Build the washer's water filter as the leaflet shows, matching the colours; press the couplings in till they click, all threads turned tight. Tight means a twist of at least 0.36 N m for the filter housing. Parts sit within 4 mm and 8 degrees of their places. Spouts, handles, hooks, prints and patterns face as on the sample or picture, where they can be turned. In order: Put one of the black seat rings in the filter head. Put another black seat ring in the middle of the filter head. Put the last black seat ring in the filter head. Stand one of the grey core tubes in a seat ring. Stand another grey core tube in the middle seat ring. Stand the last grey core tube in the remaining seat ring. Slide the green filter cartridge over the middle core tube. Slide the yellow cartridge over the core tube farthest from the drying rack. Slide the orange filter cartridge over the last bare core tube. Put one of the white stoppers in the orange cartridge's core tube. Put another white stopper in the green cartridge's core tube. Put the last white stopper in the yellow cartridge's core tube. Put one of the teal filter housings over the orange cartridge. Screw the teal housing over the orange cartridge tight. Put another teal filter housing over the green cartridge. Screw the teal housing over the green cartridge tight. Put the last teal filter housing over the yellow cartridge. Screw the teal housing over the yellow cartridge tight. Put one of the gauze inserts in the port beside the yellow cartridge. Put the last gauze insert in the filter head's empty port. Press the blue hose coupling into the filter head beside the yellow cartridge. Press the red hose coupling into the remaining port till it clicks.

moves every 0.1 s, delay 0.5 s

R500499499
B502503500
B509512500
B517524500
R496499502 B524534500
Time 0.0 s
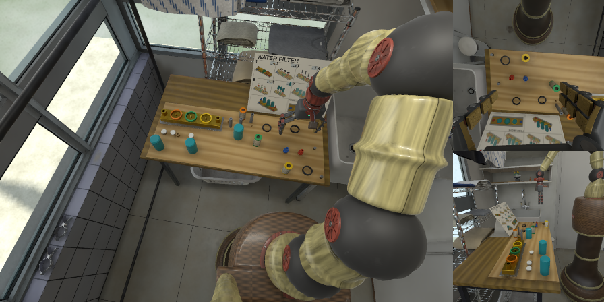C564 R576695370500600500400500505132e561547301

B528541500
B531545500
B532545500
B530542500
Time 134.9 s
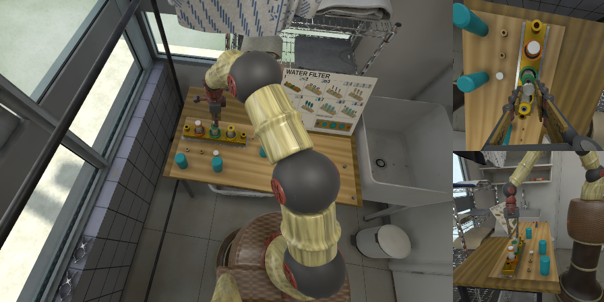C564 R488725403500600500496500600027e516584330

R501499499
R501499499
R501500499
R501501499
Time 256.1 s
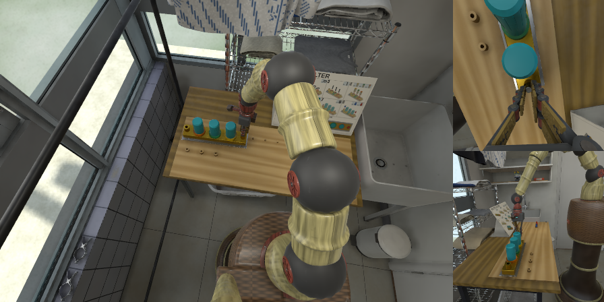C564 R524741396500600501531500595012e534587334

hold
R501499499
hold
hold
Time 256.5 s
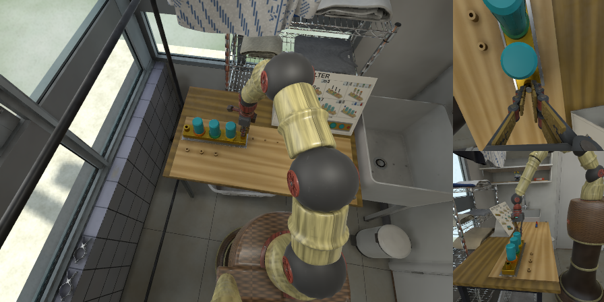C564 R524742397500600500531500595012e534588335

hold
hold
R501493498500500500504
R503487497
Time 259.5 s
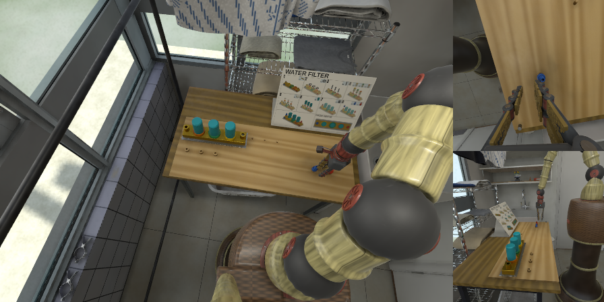C564 R616737340499600501532500595027e593571307

R539513476
R533517480
R522520486
R512520492
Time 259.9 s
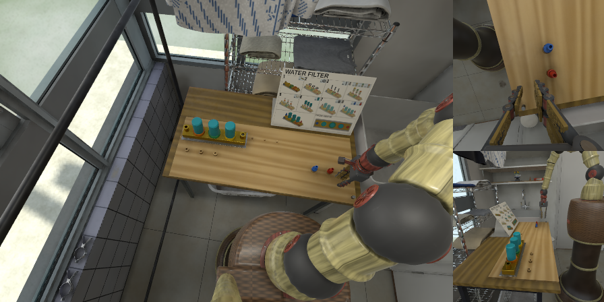C564 R636738328499600501532500595027e605574299

R504515496
R501509499
hold
hold
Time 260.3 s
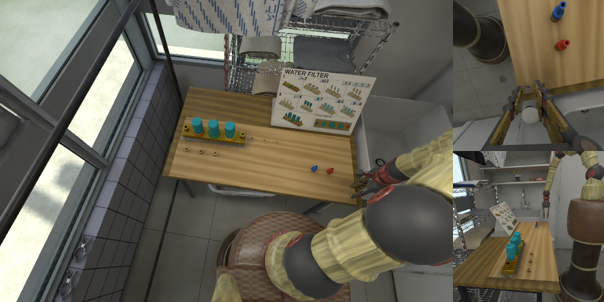C564 R652744318499600500531500595027e617580293

hold
R499499499
hold
R497499500
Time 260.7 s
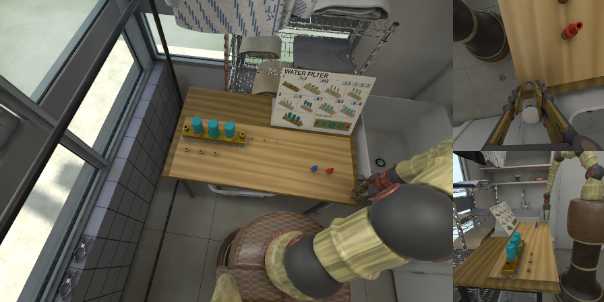C564 R656752316500600500532500595027e621587293

R497499500
hold
hold
R499502499
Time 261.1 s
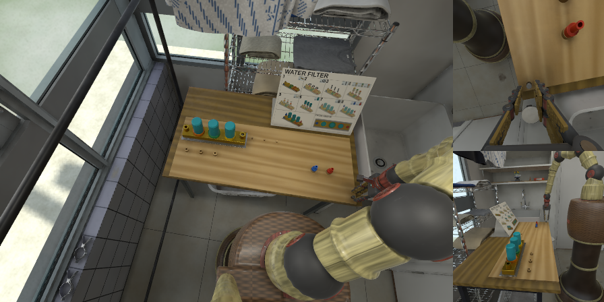C564 R656752316500600500531500595027e621587293

R499506499
R498508500
R499507500500500500473
R499504500
R499501499
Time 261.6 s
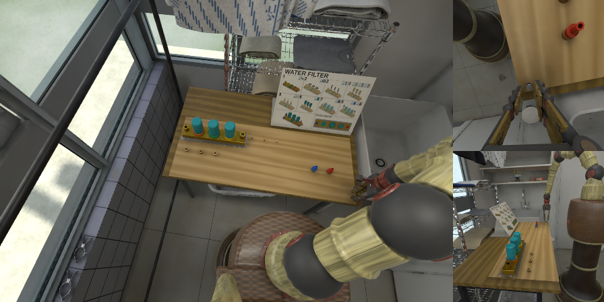C564 R655752316500600500531500595027e621587293

hold
hold
hold
hold
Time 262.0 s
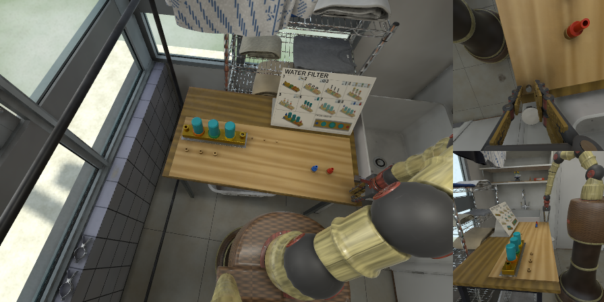C564 R655756316500600500531500595027e622590294

hold
hold
hold
hold
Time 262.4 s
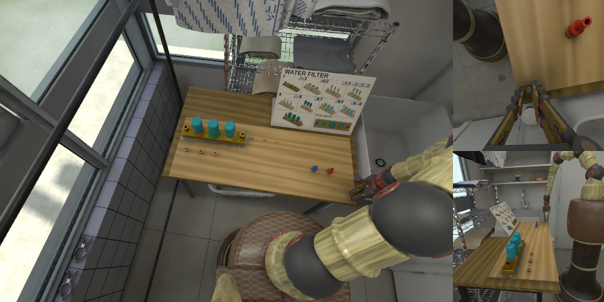C564 R655757316500600500531500595014e622591295

hold
R499497499
hold
R499498499
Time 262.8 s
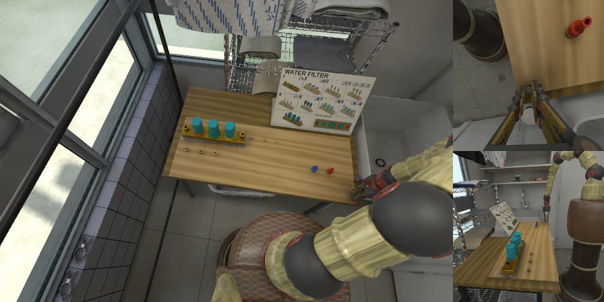C564 R655757316500600500531500595012e622591295

hold
R499498499
R499493499
R497486500
R491477503
R482471507
R469471512
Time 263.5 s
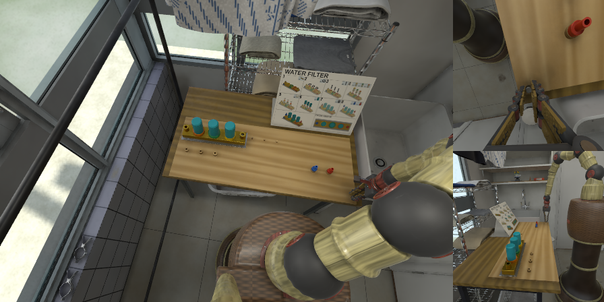C564 R655756316500600500531500595012e622591294

R459474517
R454480520
R452484521
R451488521
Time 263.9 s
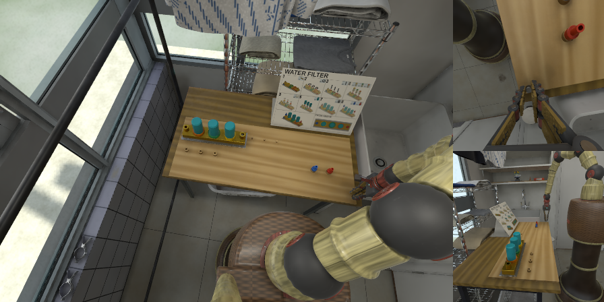C564 R653751317500600500531500595012e619586294

R450490521
R450491521
R450491521
R450491522
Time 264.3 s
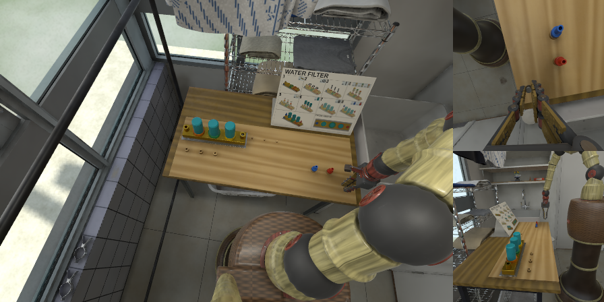C564 R638741324501600500532500595012e607575298

R449491521
R449491522
R449492522
R450492521
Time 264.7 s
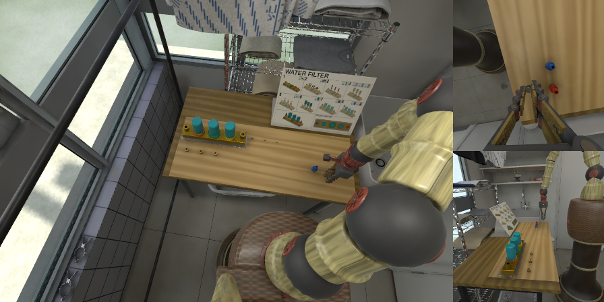C564 R617736333501600500531500595012e593570304

R450491521
R450491522
R450491522
R450491522
